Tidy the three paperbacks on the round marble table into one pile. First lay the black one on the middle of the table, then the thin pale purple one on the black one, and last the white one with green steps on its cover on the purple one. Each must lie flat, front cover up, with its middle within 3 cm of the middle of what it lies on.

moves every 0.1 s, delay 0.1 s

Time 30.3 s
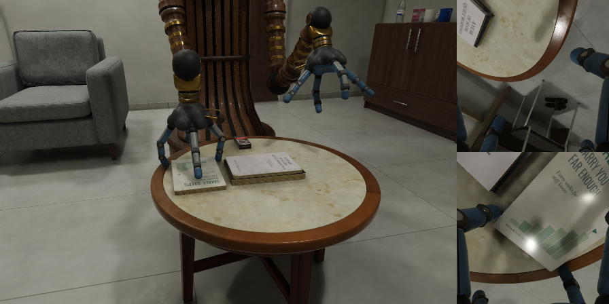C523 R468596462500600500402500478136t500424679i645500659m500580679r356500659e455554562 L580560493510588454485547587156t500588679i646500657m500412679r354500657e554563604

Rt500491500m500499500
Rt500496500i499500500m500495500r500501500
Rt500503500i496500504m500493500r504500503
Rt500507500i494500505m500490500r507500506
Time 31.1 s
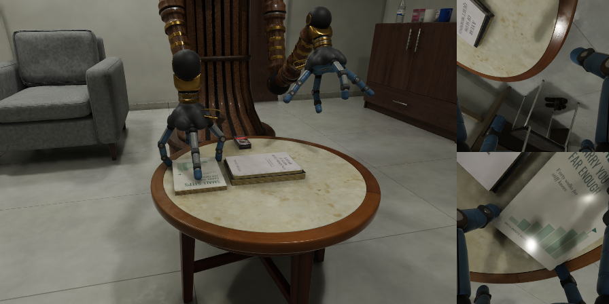C523 R468596462500600500402500478131t500421679i637500665m500571679r364500666e455554562 L580560493510588454485547587156t500588679i646500657m500412679r354500657e554563604

Rr503500502
Rr504500502
hold
Rr504500502
R498499500500498500500r506500503
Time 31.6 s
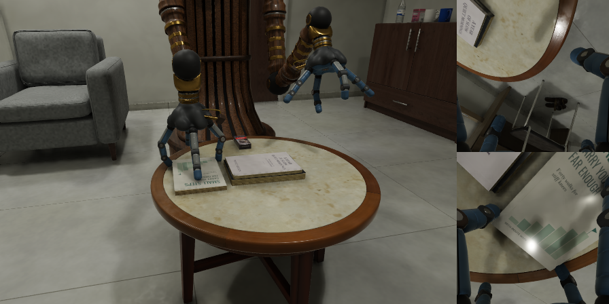C523 R468596462500600500402500478131t500421679i633500668m500571679r370500669e455554562 L580560493510588454485547587156t500588679i646500657m500412679r354500657e554563604

R493500500500495500500
R486500501500491500500
R480499501500487500500
R476499501500484500500
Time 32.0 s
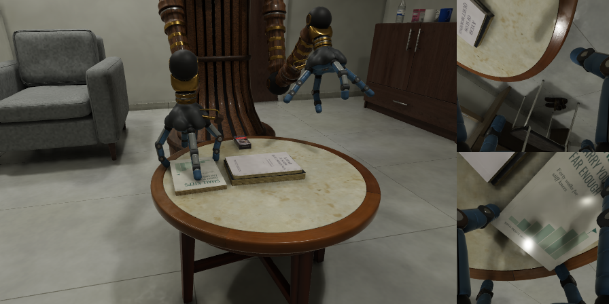C523 R465596462500600500404500471131t500421679i633500668m500571679r375500672e453554562 L580560493510588454485547587156t500588679i646500657m500412679r354500657e554563604

R474499500500482500500
R474499499500481500500
R475499498500482500500
R476499498500482500500
